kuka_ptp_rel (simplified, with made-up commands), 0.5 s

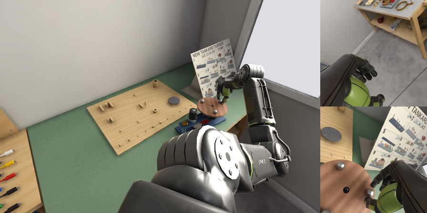R joints -46 33 99 88 55 -81 -12, -23 -754 126, -1 -1 -100, 49 -87 1, 12, tips 15 28 124, 15 66 125, 6 43 74, -10 40 66, -21 39 60. L joints -47 59 93 131 68 -109 41, 221 532 284, 1 1 -100, -71 -71 -1, 41, tips 15 -19 124, 21 -75 125, 4 -75 125, -13 -75 121, -28 -76 109. Torso joints 463. Base. Head -70 40. Camera 47 -80 592, 26 -72 -64, -94 -34 0

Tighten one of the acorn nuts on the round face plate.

R: PTP_REL {A1 0.16, A2 -0.24, A3 -0.21, A4 -0.21, A5 -0.03, A6 0.37, A7 -0.31}
R: GRIP(6.8)
R: SET_thumb({thumb_x -0.1, thumb_y 4.2, thumb_z 0.0})
R: SET_index({index_x 0.6, index_y -4.5, index_z -0.4})
L: GRIP(40.4)
